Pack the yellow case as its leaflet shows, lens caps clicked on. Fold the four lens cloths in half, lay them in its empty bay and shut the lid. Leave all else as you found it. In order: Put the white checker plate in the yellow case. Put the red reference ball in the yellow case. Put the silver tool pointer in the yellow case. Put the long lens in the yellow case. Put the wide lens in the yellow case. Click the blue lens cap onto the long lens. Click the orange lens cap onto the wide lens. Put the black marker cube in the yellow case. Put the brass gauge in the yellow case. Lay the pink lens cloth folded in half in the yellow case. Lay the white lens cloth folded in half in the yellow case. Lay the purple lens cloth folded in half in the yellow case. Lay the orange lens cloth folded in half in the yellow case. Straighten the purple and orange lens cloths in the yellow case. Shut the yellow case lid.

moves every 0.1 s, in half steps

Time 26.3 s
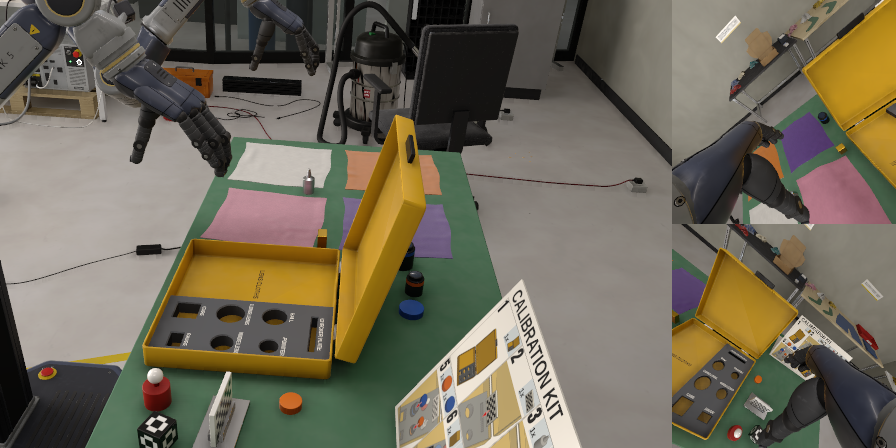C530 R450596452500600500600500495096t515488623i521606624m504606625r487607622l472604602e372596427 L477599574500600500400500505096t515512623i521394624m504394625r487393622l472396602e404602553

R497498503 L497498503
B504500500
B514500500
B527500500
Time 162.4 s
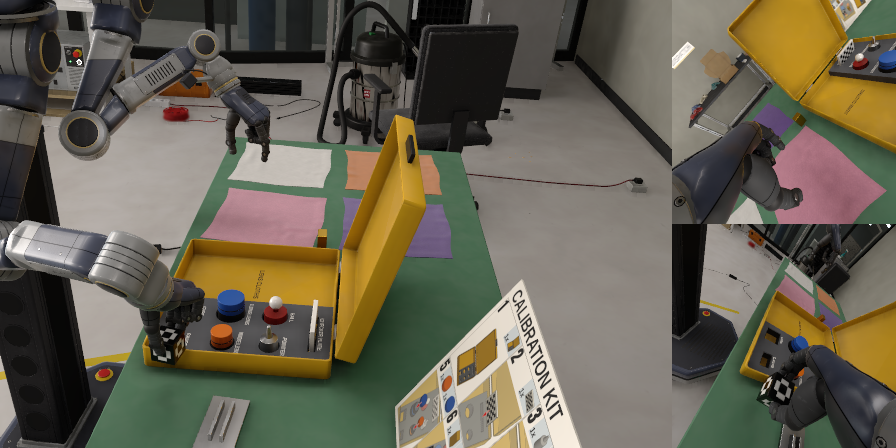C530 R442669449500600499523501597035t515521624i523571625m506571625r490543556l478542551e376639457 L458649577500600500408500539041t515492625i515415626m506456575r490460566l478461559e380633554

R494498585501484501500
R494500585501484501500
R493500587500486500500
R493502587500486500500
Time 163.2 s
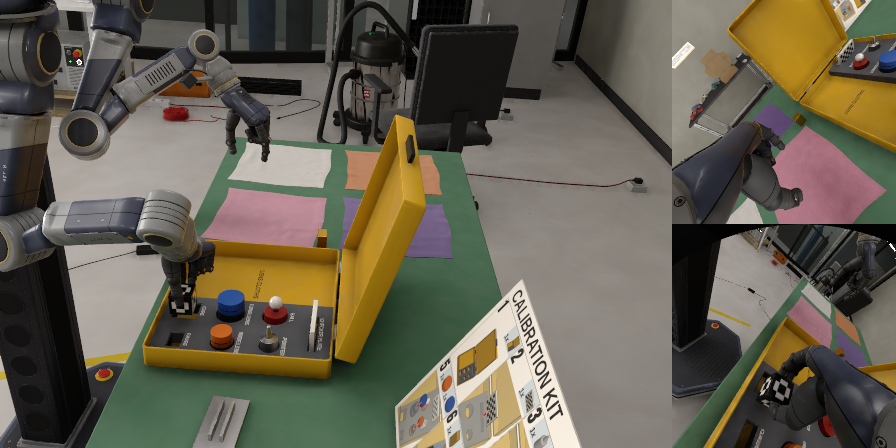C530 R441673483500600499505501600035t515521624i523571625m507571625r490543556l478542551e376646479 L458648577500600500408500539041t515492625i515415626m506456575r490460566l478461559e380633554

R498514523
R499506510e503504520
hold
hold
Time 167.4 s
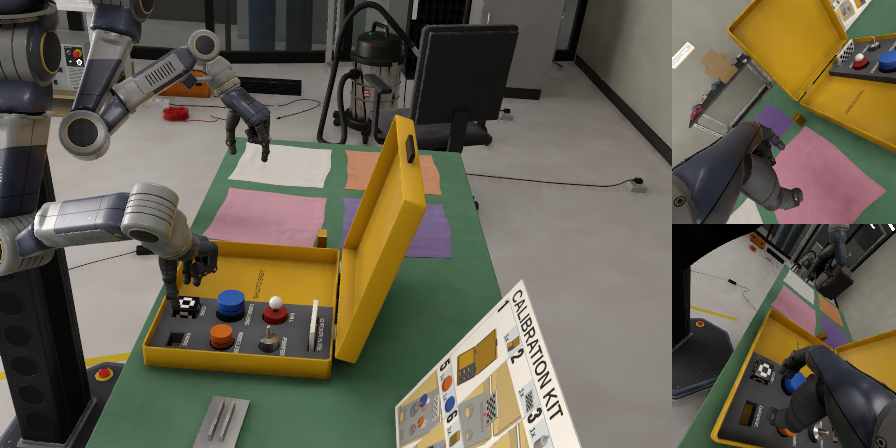C530 R443665473500600499522501597051t515514625i524579625m506580625r490540565l479539558e377645472 L458648577500600500408501539041t515492625i515415626m506456575r490460566l478461559e380633554

R517478417501534499500
R516478416501534499500t500501500i500499500
R516478416499534499500e500480450
R517478417497534500500t500504499m500498499
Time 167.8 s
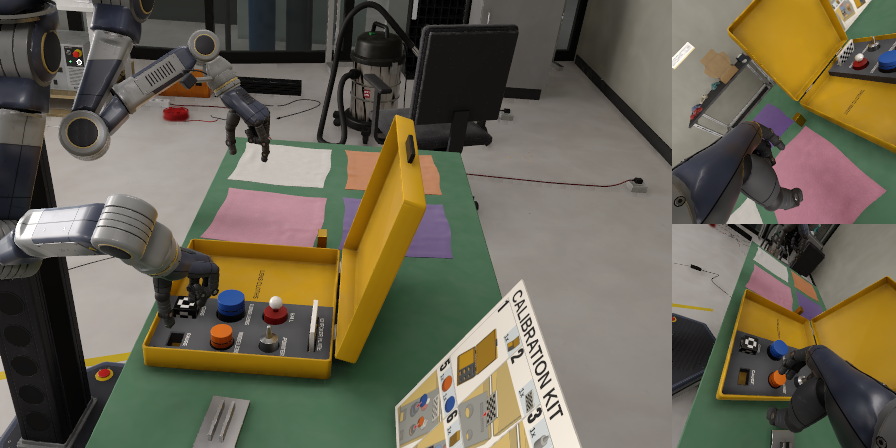C530 R448660452500600500550500587049t515515625i524578625m506579625r490540566l479539560e378641461 L458648577500600500408501539041t515492625i515415626m506456575r490460566l478461559e380633554

R519478416500534500500t500501500m500499500
R520476420500532500500t500503500i500498500m500498500
R522474424499532499500t500499500i500499500m500500501
R525470430499534499500t500502500i500499500m500499500
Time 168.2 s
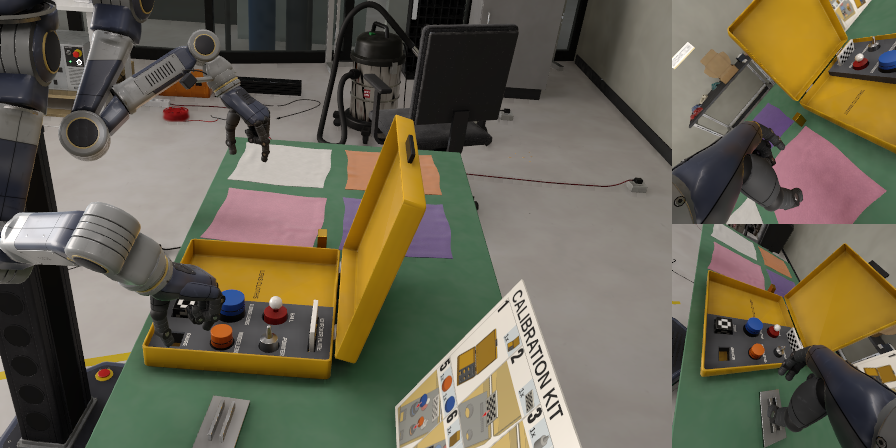C530 R453655434500600500570500571046t515517624i524577625m506577626r490540566l479539560e380636452 L458648577500600500408501539041t515492625i515415626m506456575r490460566l478461559e380634554

R525468436499534499500t499500500
R525468438497534500500t500503500i500499500m500498500
R527466440497534500500t500507499i500496500m500496499r500500498l500500498
R527466445499530499500t500502500i500499500m500499500r499500500l501500500e510474469
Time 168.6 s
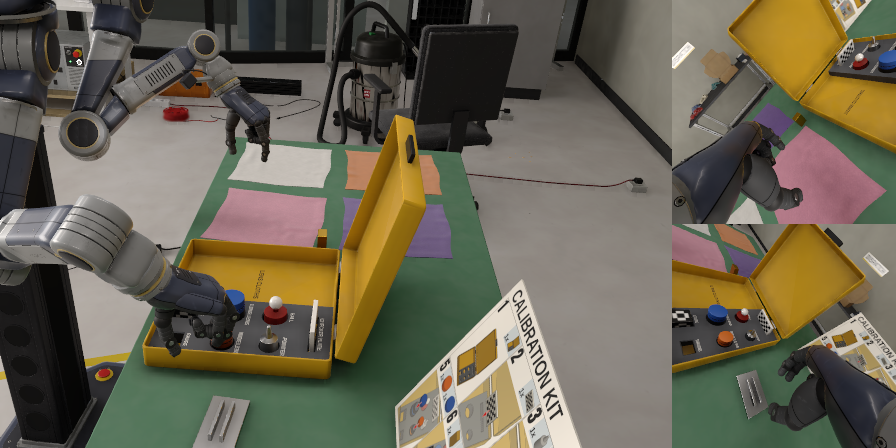C530 R459648420499600500586501551038t515521624i524575625m506574625r490540565l479539559e383631445 L458648577500600500408501539041t515492625i515415626m506456575r490460566l478461559e380634554

R524470451499528499500t500498500i500499500
R517478464499522499500r500500501l500500501
R511484477500514500500
R505490489500508500500
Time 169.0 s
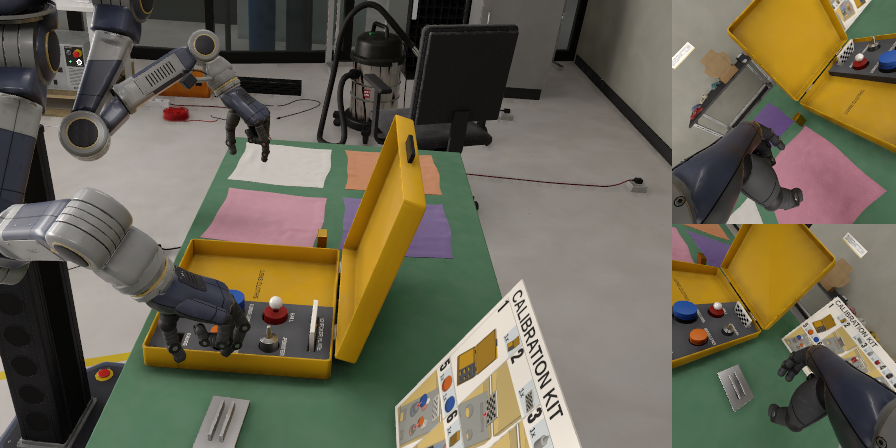C530 R463643412499600500592500538042t515518624i524575625m506575625r490540566l478539560e386627440 L458648577500600500408501539041t515492625i515415626m506456575r490460566l478461559e380634554

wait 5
R497498503
hold
hold
Lt500501500i500498500
Lt500505500i502493500m499499511
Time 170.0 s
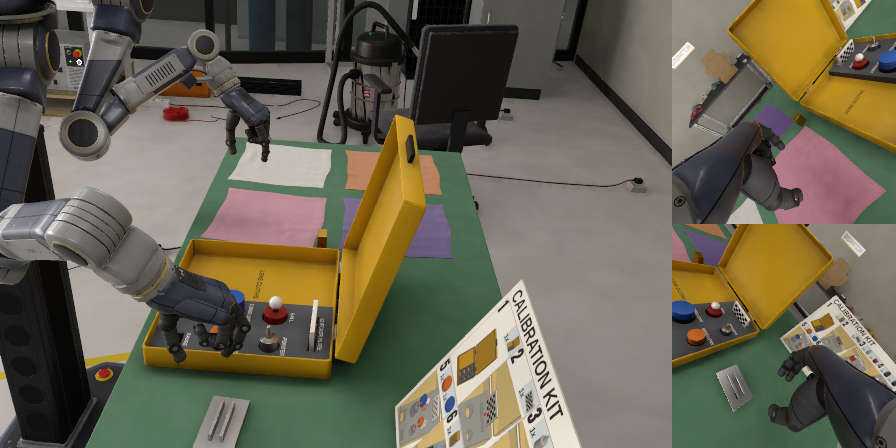C530 R463643412500600500593500538042t515518624i524575625m506575625r490540566l478539560e386627440 L458648577500600500408500539042t515492625i515414626m506456575r490460566l478461559e380634554

Lt500512500i505487500m498486534
Lt500517499i506484499m499463546
Lt500515498i506490499m501443535
Li504494498m502454515
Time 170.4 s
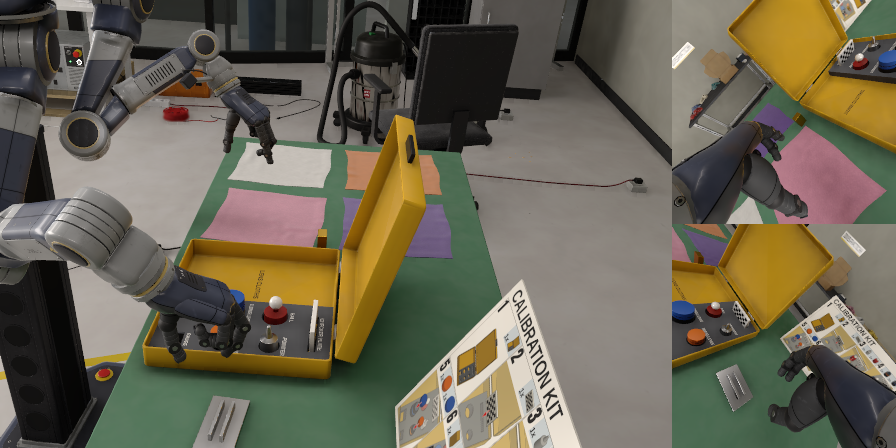C530 R463643412500600500593500538042t515518624i524575625m506575625r490540566l478539560e386627440 L458648577500600500408500539077t515507624i521398625m505432619r490460566l478461559e380634554

Li502497499m501473502
hold
hold
hold
L499500501
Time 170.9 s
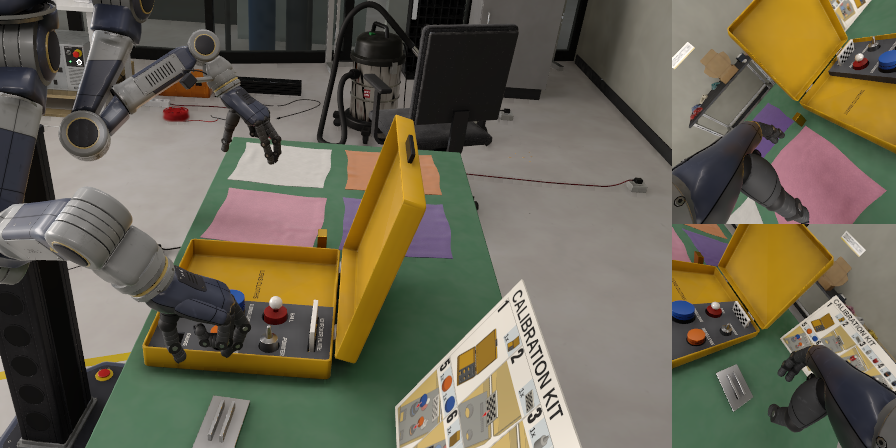C530 R463643412500600500593500538042t515518624i524575625m506575625r490540566l478539560e386627440 L458648577500600500408500539096t515512623i524394624m506394625r490460566l478461559e380634554

L499504499500500503500e497506509
L500508497e495512520
L501512496500500506500e492518531
L503518494500498506500e491524544
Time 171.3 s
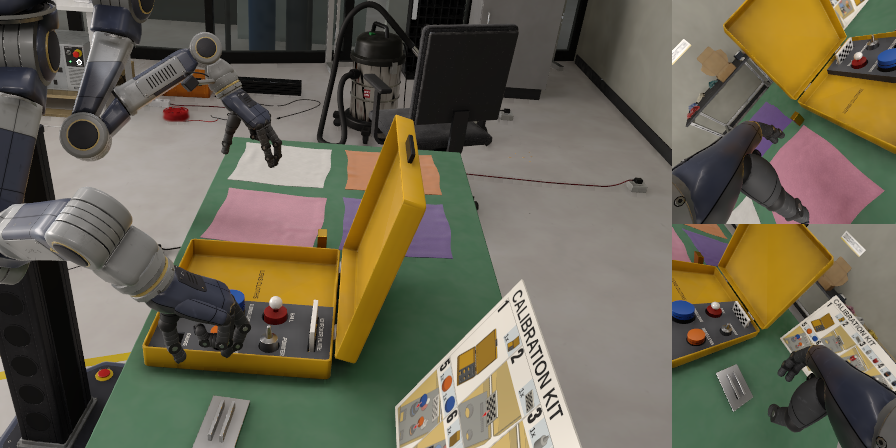C530 R463643412500600500593500538042t515518624i524575625m506575625r490540566l478539560e386627440 L459650577499600500408499539096t515512623i524394624m506394625r490460566l478461559e379636558

L504522493502496507500e490528554
L507524490500496508500e495532567
L510526490500496508500e501530578
L514526491503494508500e509530586
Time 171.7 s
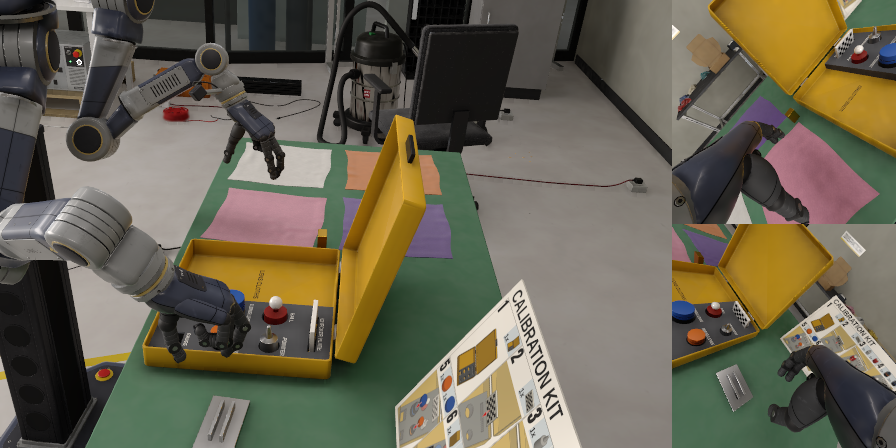C530 R463643412500600500593500538042t515518624i524575625m506575625r490540566l478539560e386627440 L460655574492600501407492537096t515512623i524394624m506394625r490460566l478461559e378643573

L520526491504492507500e520528590
L524524489504490504500e531524593
L528520488503488503500e542516592
L534514488503488500500
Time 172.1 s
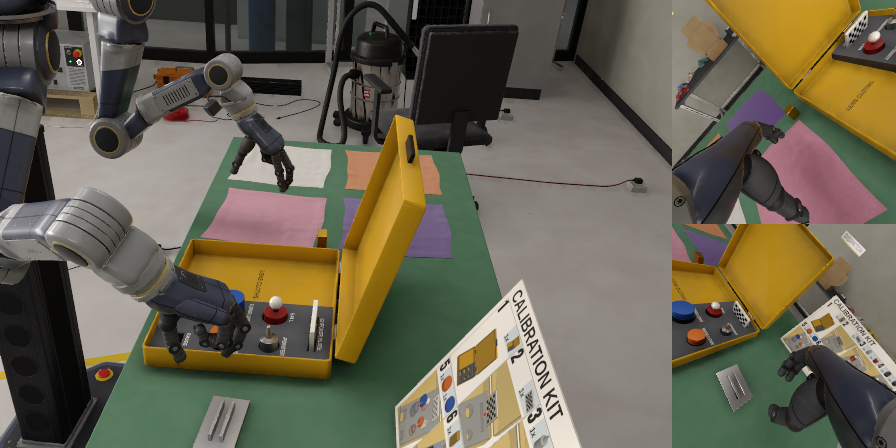C530 R463643412500600500593500538042t515518624i524575625m506575625r490540566l478539560e386627440 L466661571487599504405486529096t515512623i524394624m506394625r490460566l478461559e385648593

L539508488503486497500e563502579
L545502485501486496500e571496573
L548494482501486493500e577488562
L548490479500486492500e575484549
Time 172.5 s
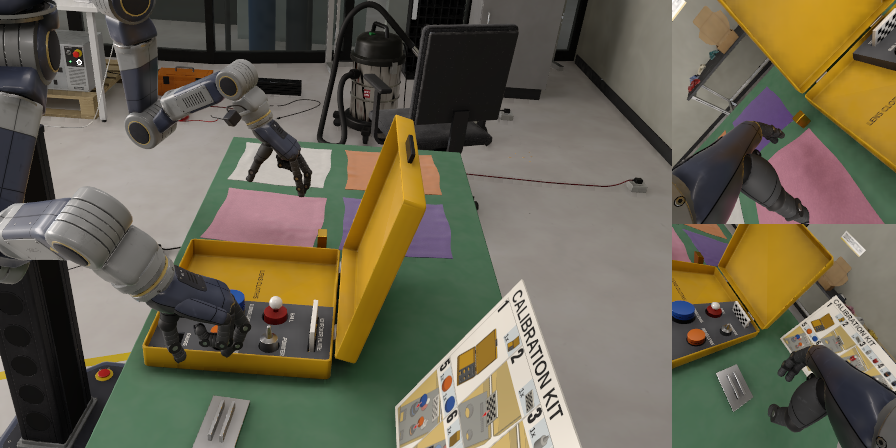C530 R463643412500600500593500538042t515518624i524575625m506575625r490540566l478539560e386627440 L476662568489599505402489518096t515512623i524394624m506394625r490460566l478461559e400647609

L545486476497486492500e572482538
L542482476495486490500e566480526
L537480475495488490500e557480518
L530482477495492490500e548480513
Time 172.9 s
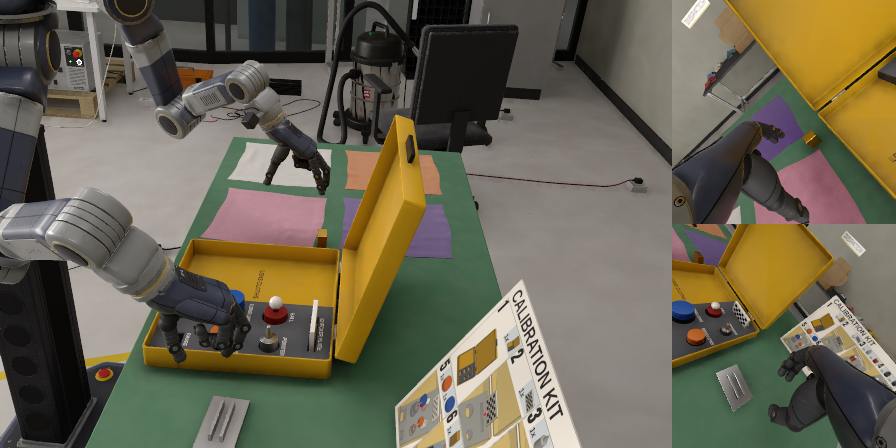C530 R463643412500600500593500538042t515518624i524575625m506575625r490540566l478539560e386627440 L485659562495600503401495510096t515512623i524394624m506394625r490460566l478461559e415642615

L522484482496494493500e538484509
L514488488497496494500e527490503
L508492494e514494502
hold
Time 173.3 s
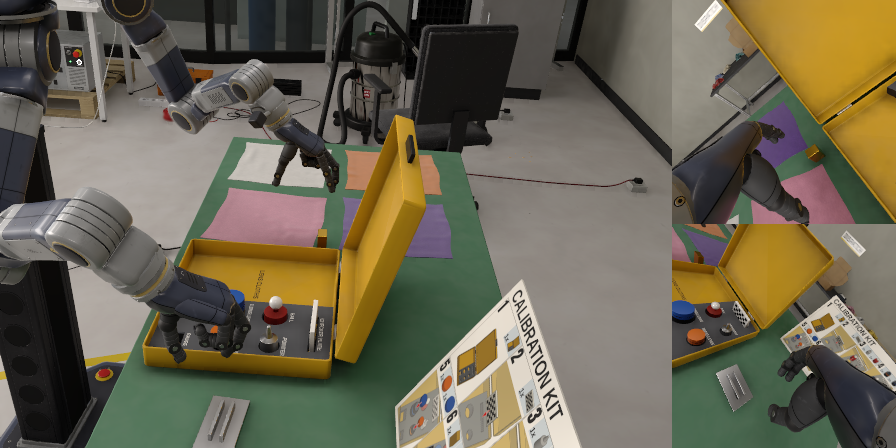C530 R463643412500600500593500538042t515518624i524575625m506575625r490540566l478539560e386627440 L490656558500600500400500505096t515512623i524394624m506394625r490460566l478461559e422640617

hold
hold
hold
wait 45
L499500501t500499501i500501501m500501500
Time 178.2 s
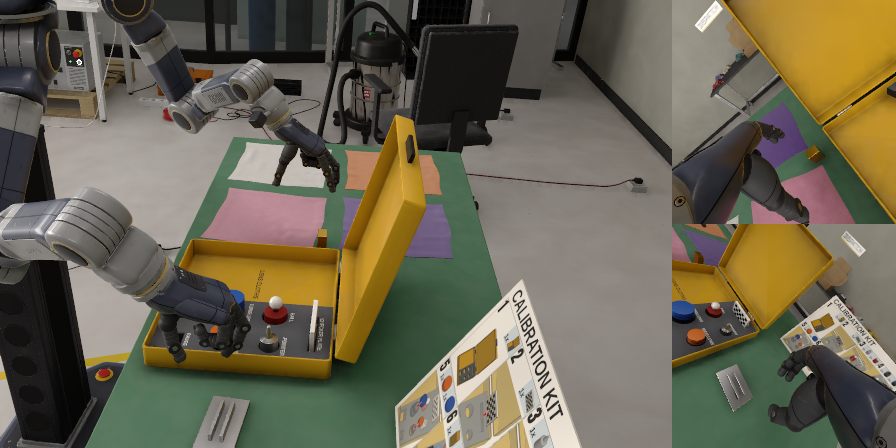C530 R463643412500600500593500538042t515518624i524575625m506575625r490540566l478539560e386627440 L490656558500600500400500506096t515512623i524394624m506394625r490460566l478461559e422640617

L500502500t500497501i500503501m500503500
L503506500499498499500
L506510500t500497501i500503500m500503500
L506514497t500495501
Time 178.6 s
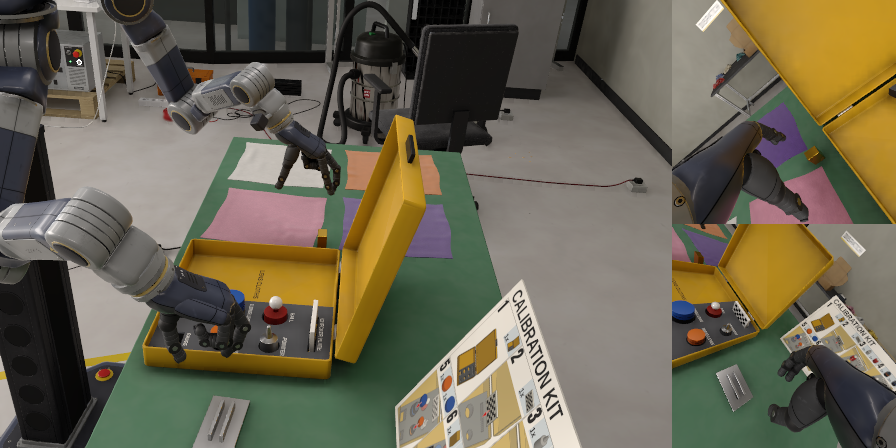C530 R463643412500600500593500538042t515518624i524575625m506575625r490540566l478539560e386627440 L491657558500600500400500505096t515510624i523400626m506397625r490460566l478461559e421640616

L508516494t500490502i500501500m500504500r500500498l501500498
L510516495500498500500t500496500i501498499m500505500r499500500l501500500
L508514497t500498499i501501498m500505500
L507514496t500499499i501501498m500505500r500500501l500500501
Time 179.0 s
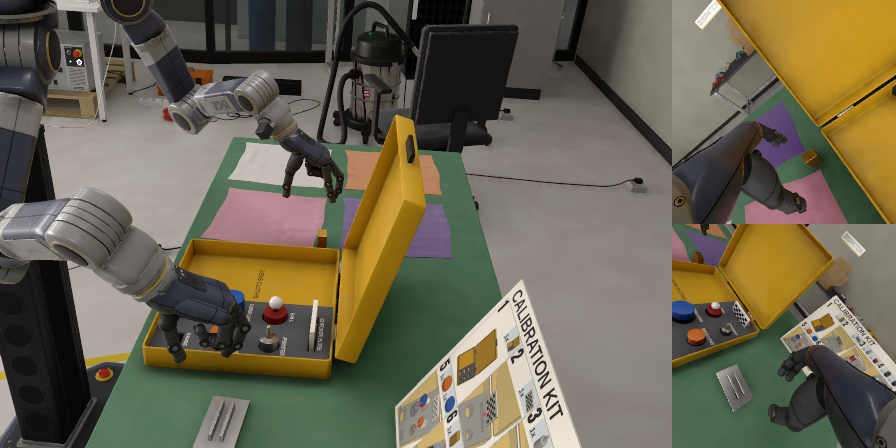C530 R463643412500600500593500538042t515518624i524575625m506575625r490540566l478539560e386627440 L493661556500600500400500504084t515502625i524404627m506402625r490460566l479461559e422640615

L507514496t500497501i500495499m500502500
L508516497500498500500t501487501i499500501m500508500r500500497l500499498
L510514495t500496500i500505499m500505500r500501500l500500501
L508514494t500500499i500507499m500505500r500500501l500500501
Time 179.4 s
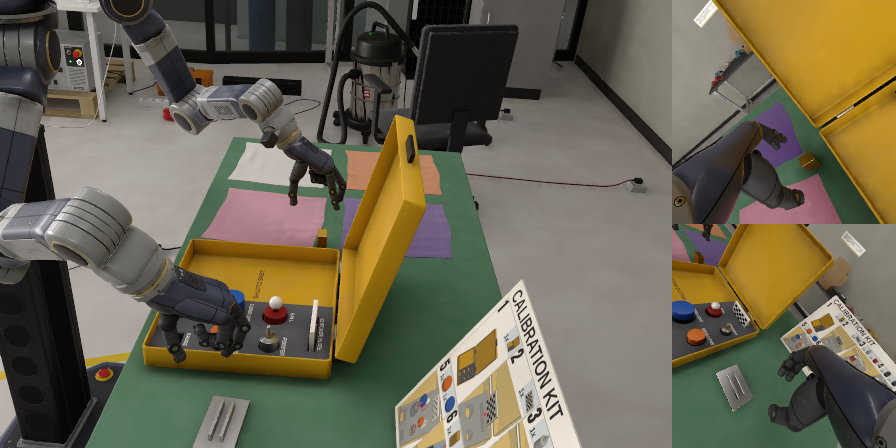C530 R463643412500600500593500538042t515518624i524575625m506575625r490540566l478539560e386627440 L495665555500600500400500503070t515493625i523406628m506410625r490460565l479461558e423639615

L507516496499498499500t500501499i500502498m500505500
L508516497t500498500i500506499
L507514496t500496500m500505500
L507514496t500496500i500504500m500504500
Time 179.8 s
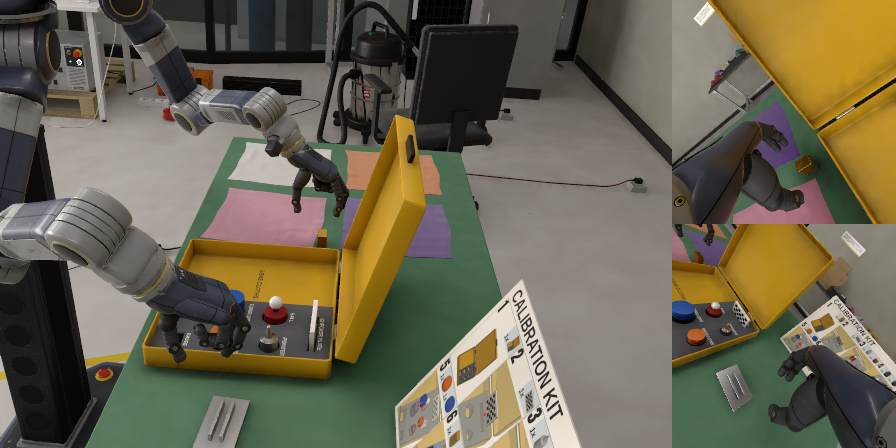C530 R463643412500600500593500538042t515518624i524575625m506575625r490540566l478539560e386627440 L497668553500600500400500502066t515495625i523412626m506414625r490460566l478461560e424639614

L506514497500498500500t500493500i500505500m501505500
L504514498t500496500m501505500
L506516497t500496500i500504500m500505500
L506530497t500497500i500505500m500505500
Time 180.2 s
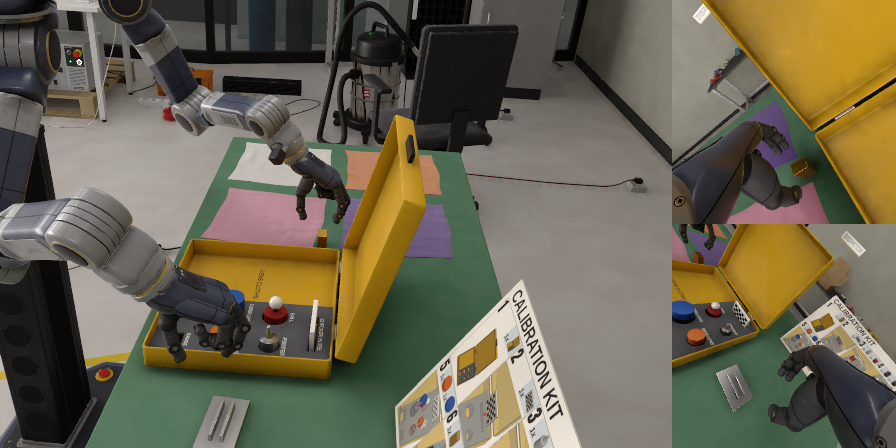C530 R463643412500600500593500538042t515518624i524575625m506575625r490540566l478539560e386627440 L499671552500600500400500501054t515489625i523418625m507420625r490460566l478461560e424639613

L506540497t500496500i500505500m500505500e500500500
L504544498t500496500i500505500
L501542501t500496500i500505500m500503500
L497530500t500496500
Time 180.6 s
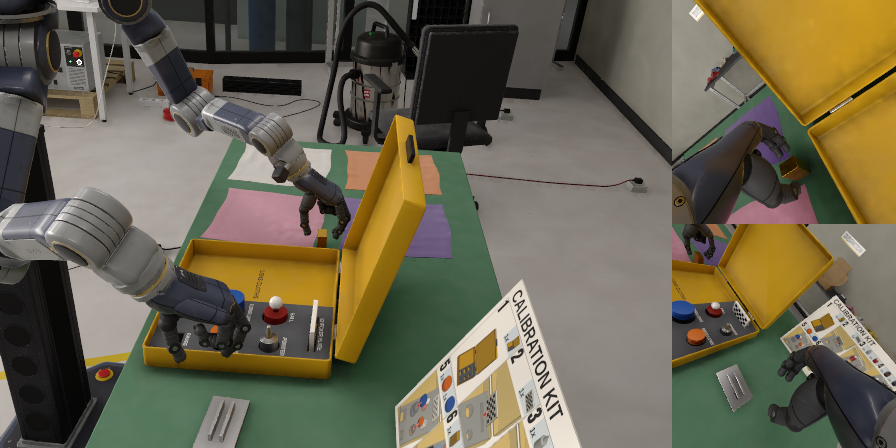C530 R463643412500600500593500538042t515518624i524575625m506575625r490540566l478539560e386627440 L500681551500600500400500501043t515484625i523425626m506426625r490460566l478461560e423640612

L499516501
L499508501t500492499i500504499m500504499r500500498l501500499
L497502503t500498500i501500500m499500500r500500499l501500500
Li500499500m500499500
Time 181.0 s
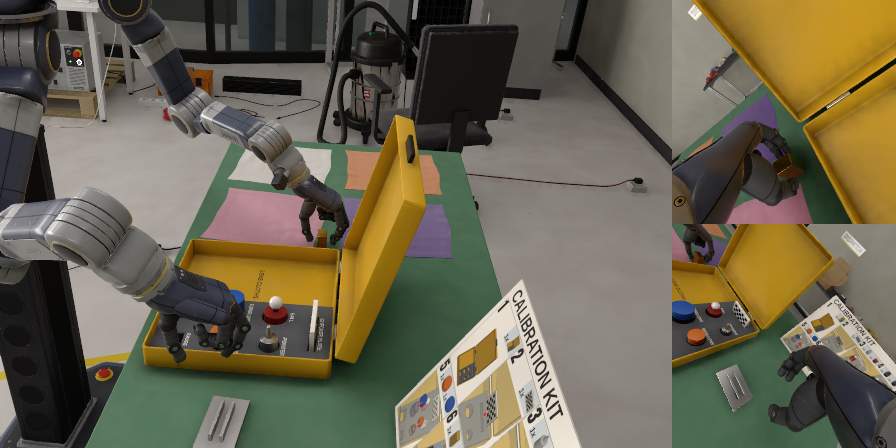C530 R463643412500600500593500538042t515518624i524575625m506575625r490540566l478539560e386627440 L500684551500600500400500501034t515478624i524429625m506429625r490460565l479461559e422640612

Lt500497500i500503500m500504500r500500501
Lt500495500i500505500
Lt500495500m500505500
Lt500495500i500504500m500505500
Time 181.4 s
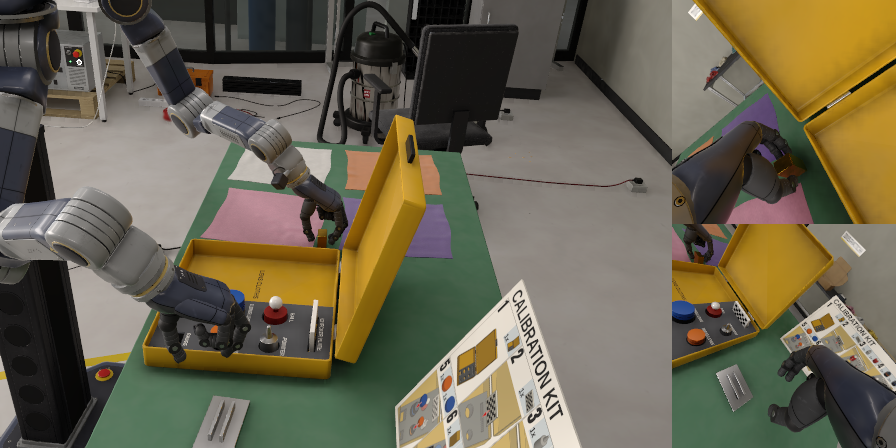C530 R463643412500600500593500538042t515518624i524575625m506575625r490540566l478539560e386627440 L500684551500600500400500501027t515474624i524432625m506433625r490460566l479461560e422640612

Lt500496500i500505500m500504500
Lt500496500i500505500m500505500
Lt500496500i500505500m500499500
Lt500496500i500505500m500499500
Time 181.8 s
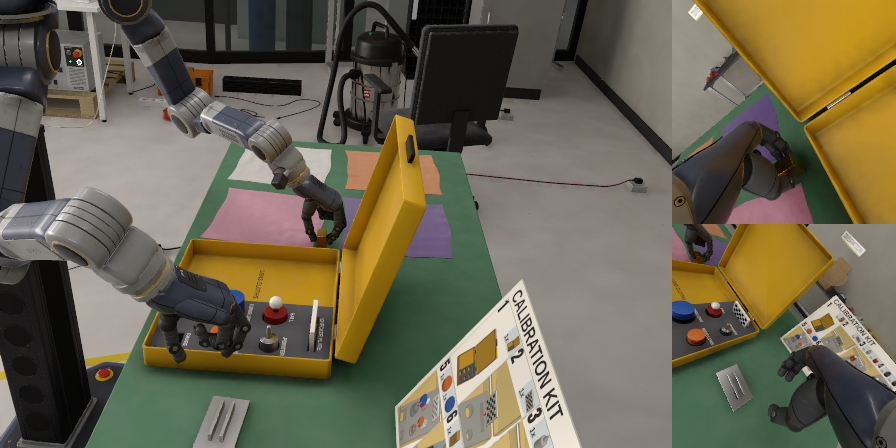C530 R463643412500600500593500538042t515518624i524575625m506575625r490540566l478539560e386627440 L500684551500600500400500501018t515470625i524437626m506436625r490460566l479461560e422640612

Lt500497499i499502499m500503499
Lt501489497i498506498m500508498r500500498l500500498
Lt502481493i498510496m500511496r500500497
Lt502478492i499511496m499510496r500500497l500500497
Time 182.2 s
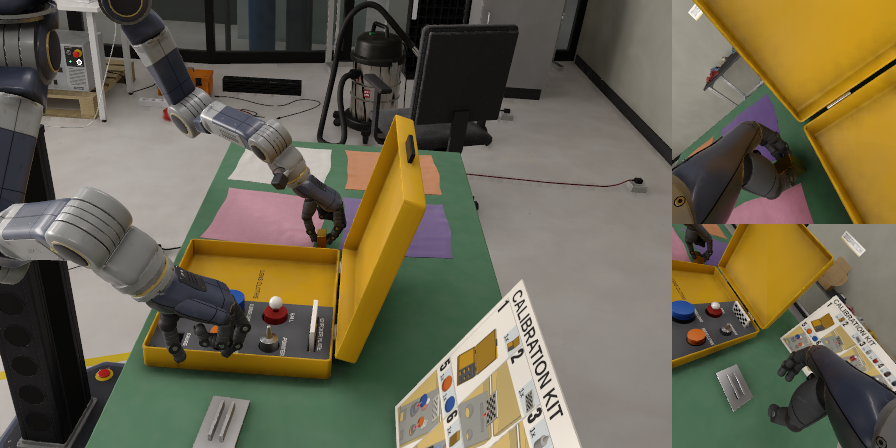C530 R463643412500600500593500538042t515518624i524575625m506575625r490540566l478539560e386627440 L500684551500600500400500501015t516468624i523438625m507438625r490460564l479461558e422640612

Lt502478492i499512496m499511496r500500497
Lr500500497l501499497
Lr500500497
Lr500500497l500499498
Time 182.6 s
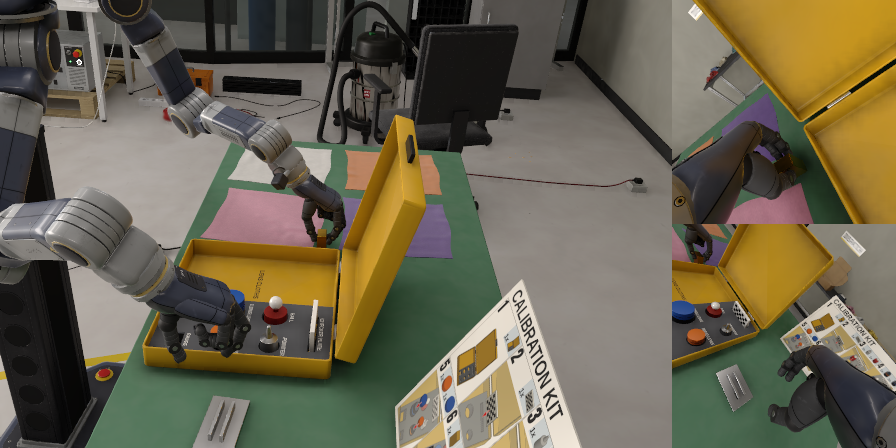C530 R463643412500600500593500538042t515518624i524575625m506575625r490540566l478539560e386627440 L500684551500600500400500501015t516468624i524438625m506438625r490460561l479460555e422640612

Lr500499497l500500498
hold
Lr500499498l500499498
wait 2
Lr499499499l500499499
L499498501
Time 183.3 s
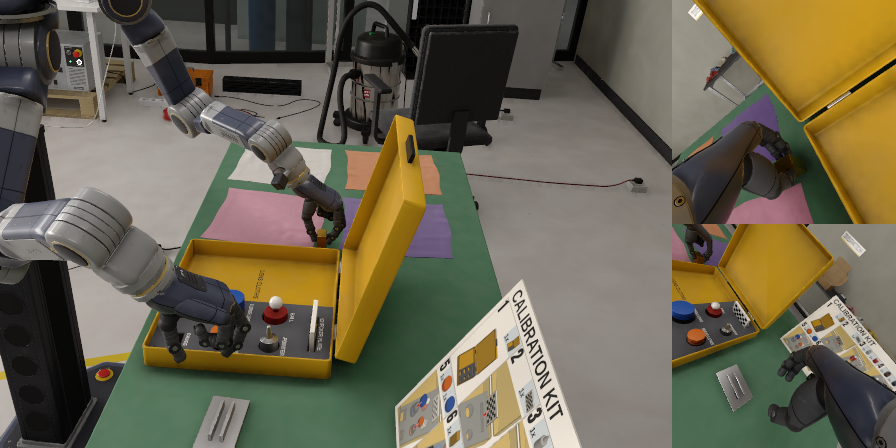C530 R463643412500600500593500538042t515518624i524575625m506575625r490540566l478539560e386627440 L500684551500600500400500501015t516468624i524438625m506438625r490459557l478458552e422640612

hold
Lr500498499
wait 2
L496488502
L494474503
L493450504
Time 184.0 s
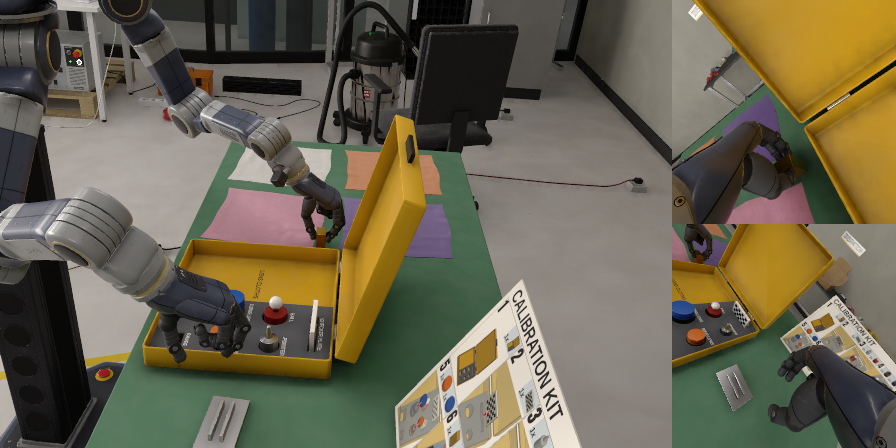C530 R463643412500600500593500538042t515518624i524575625m506575625r490540566l478539560e386627440 L500682551500600500400500501015t516468624i524438625m506438625r490457556l478458551e422640612

L489432500
L471426487e521490501
L453432472e520492494
L438456458e511498483
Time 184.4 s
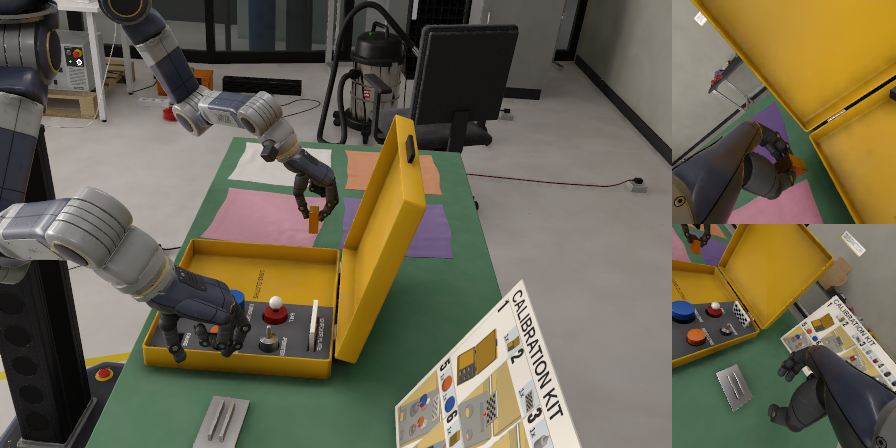C530 R463643412500600500593500538042t515518624i524575625m506575625r490540566l478539560e385627440 L496669549500600500400500501015t516468624i524438625m506438625r490457556l478458551e425639612

L429480444e504504476
L423494438e502506469
L423498438e503504467
L425498440e508500466
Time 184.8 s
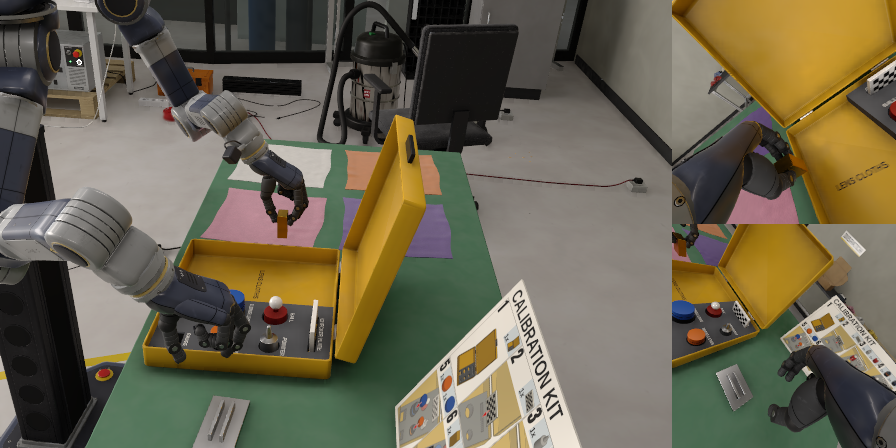C530 R463643412500600500593500538042t515518624i524575625m506575625r490540566l478539560e386627440 L478665535500600500400500501015t516468624i524438625m506438625r490457556l478458551e425640606

L426496441e512498461
L425498443e516496457
L425498440e517494453
L426496438e517490444
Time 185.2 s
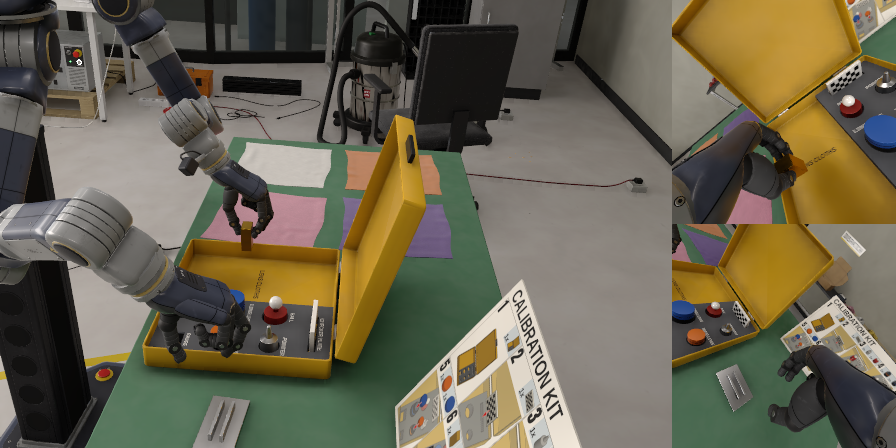C530 R463643412500600500593500538042t515518624i524575625m506575625r490540566l478539560e386627440 L462665521500600500400500501015t516468624i524438625m506438625r490457556l478458551e428640596

L427496437e515486437
L437498430e516482430
L450500422e516476422
L462498415e515470418
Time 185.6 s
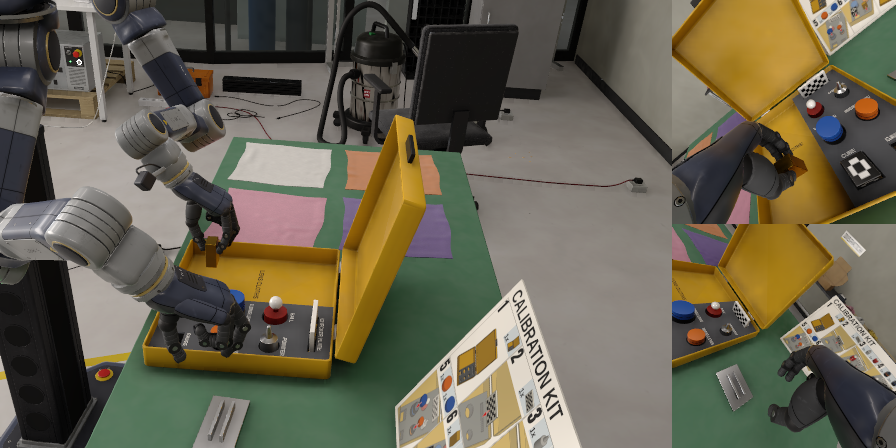C530 R463643412500600500593500538042t515518624i524575625m506575625r490540566l478539560e386627440 L448665506501600500400501501015t516468624i524438625m506438625r490457556l478458551e431636581

L472498410499502501500e509464415
L479500409499504501500e502462416
L480500407e493460417
L482502409499504499500e485456417
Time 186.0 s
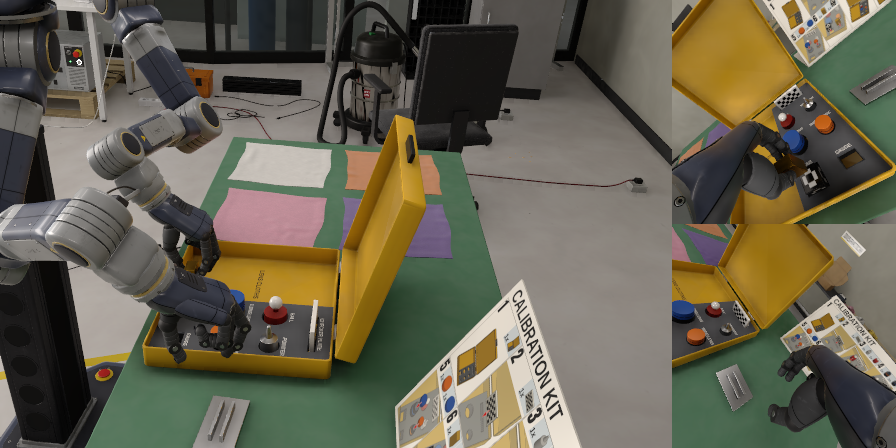C530 R463644412500600500593500538042t515518624i524575625m506575625r490540566l478539560e386627440 L443665485500600500400500502015t516468624i524438625m506438625r490457556l478458551e431627562

L485508411e477456423
L488524428e474464437
L491536448
L498532468
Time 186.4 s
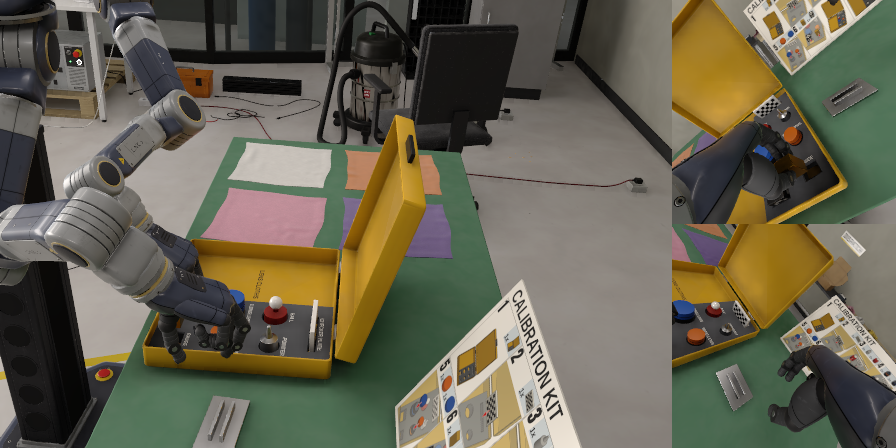C530 R463644412500600500593500538042t515518624i524575625m506575625r490540566l478539560e386627440 L440670469500600500400500504015t516468624i524438625m506438625r490457556l478458551e425619547

L501520484
L500510497
hold
Lm499511494
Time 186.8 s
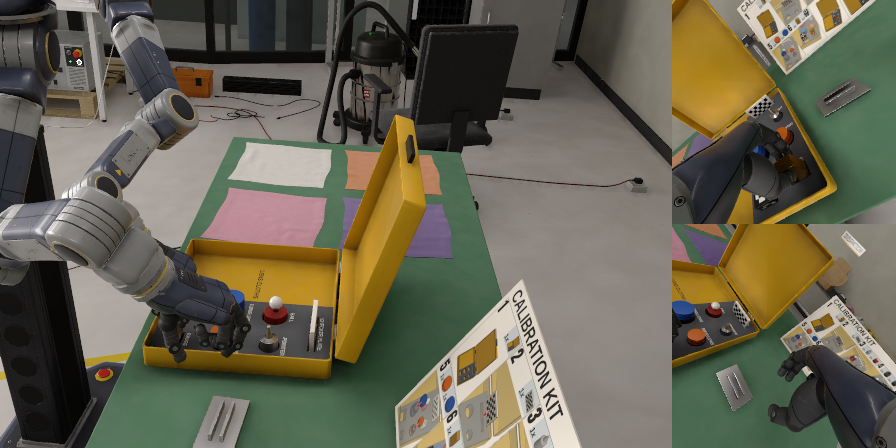C530 R463643412500600500593500538042t515518624i524575625m506575625r490540566l478539560e386627440 L440674466500600500400500504015t516468624i524438625m506438625r490457556l478458551e423619545

hold
hold
L500498503
L499500504
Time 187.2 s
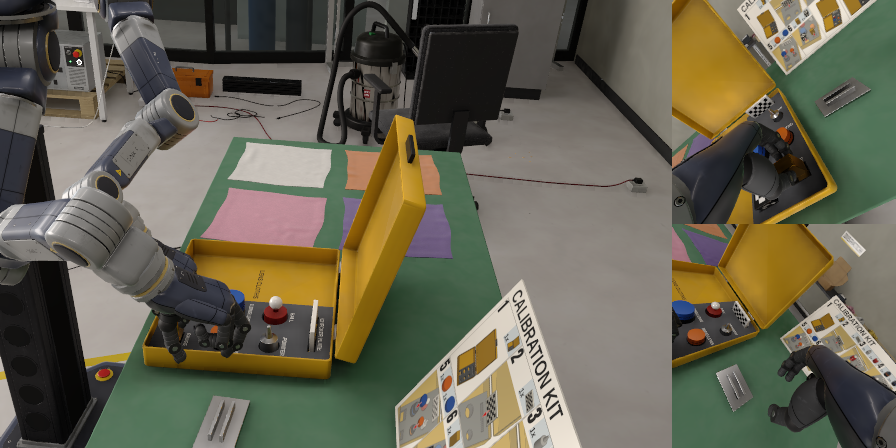C530 R463643412500600500593500538042t515518624i524575625m506575625r490540566l478539560e386627440 L440674466501600500400501504014t516468624i524438625m506438625r490457556l478458551e424619545

L497506506501502499500
L497510506503502497500
L497512503
L497514503
